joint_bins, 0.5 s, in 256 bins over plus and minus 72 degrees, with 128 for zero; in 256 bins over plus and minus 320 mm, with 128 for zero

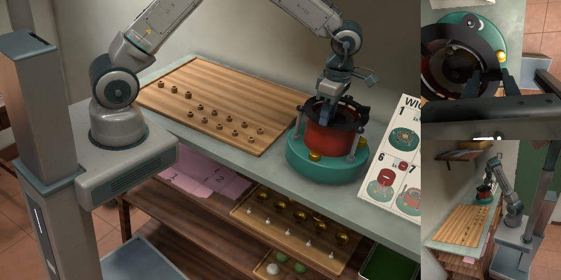R joints 25 37 -31 88 21 60 20, 454 -401 193, 0 0 -100, -99 -16 0, 38. Torso joints 586. Base. Camera -450 -823 786, 59 55 -59, 71 -71 4

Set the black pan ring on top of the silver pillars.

128 128 128 128 128 128 129 111 128 128 128 128
